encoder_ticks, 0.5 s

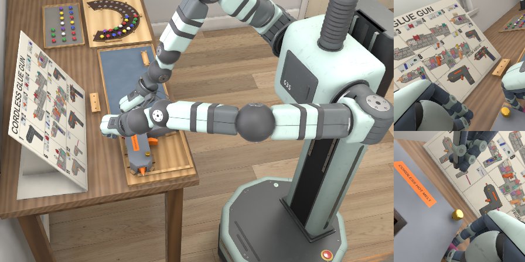R joints 133 0 -6 113 0 15 9, 533 -248 35, -1 3 -100, 98 -20 -2, 0, tips 12 30 105, 14 49 105, 6 38 53, -9 37 47. L joints 100 -9 60 45 22 -27 -37, 601 -174 102, -24 -37 -90, -80 60 -3, 0, tips 10 -36 101, 18 -40 105, 3 -42 105, -11 -42 102. Torso joints 665. Base. Camera 834 740 1096, -32 -60 -73, -90 43 4
3563,2051,1983,3330,2048,2224,2150,0,12,30,105,14,49,105,6,38,53,-9,37,47,3184,1940,2736,2560,2297,1745,1624,0,10,-36,101,18,-40,105,3,-42,105,-11,-42,102,665,0,0,2048

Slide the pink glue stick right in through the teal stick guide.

3563,2049,1984,3330,2049,2223,2152,0,14,38,102,15,41,103,6,38,53,-9,37,47,3184,1940,2736,2560,2297,1745,1624,0,9,-36,101,19,-39,105,4,-41,105,-11,-42,102,665,0,0,2048
